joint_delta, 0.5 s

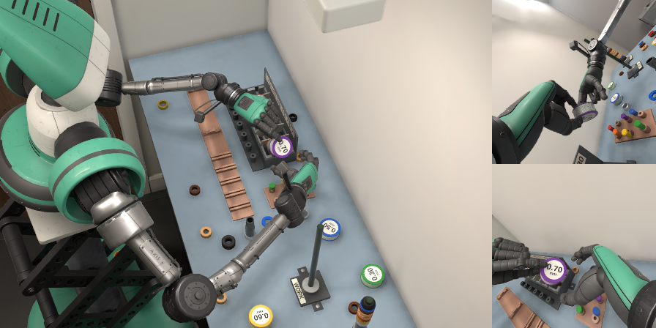R joints 26 58 -32 99 108 -30 16, 538 -173 131, 1 87 -49, 100 -1 0, 73, tips 15 2 124, 24 90 126, 7 91 125, -10 41 61, -22 40 55. L joints 34 15 -37 97 77 -38 -65, 530 -110 172, 47 -58 -66, -1 75 -66, 10, tips 15 -28 124, 16 -62 126, 7 -45 63, -10 -42 56, -22 -42 51. Torso joints 243. Base. Camera -47 -1054 1540, 27 53 -80, 89 -46 0

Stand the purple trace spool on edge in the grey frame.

R330794542637568621470501t500500500m500501500r500500504l500500502 L582550483516448390559490t501488497i502512496m500500500r500499500l500500500 B500500500
